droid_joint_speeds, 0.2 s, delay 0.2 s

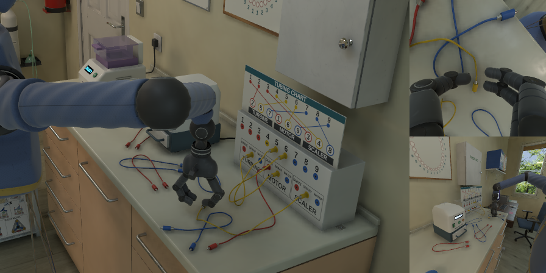R joints 119 53 -128 123 -69 7 18, 625 -334 942, 0 0 -100, -74 67 0, 24, tips 0 -24 158, 15 23 160, -15 22 160. Torso joints 687. Base. Camera 79 -1747 1909, 33 84 -44, 94 -34 5

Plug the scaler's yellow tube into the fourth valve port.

[-0.08, -0.08, 0.03, -0.08, 0.04, -0.01, 0.08, 0.89, 0.000, 0.015, -0.005, 0.000, -0.008, -0.002, 0.000, -0.013, -0.005, 0.000, 0.000, 0.000, 0.00]
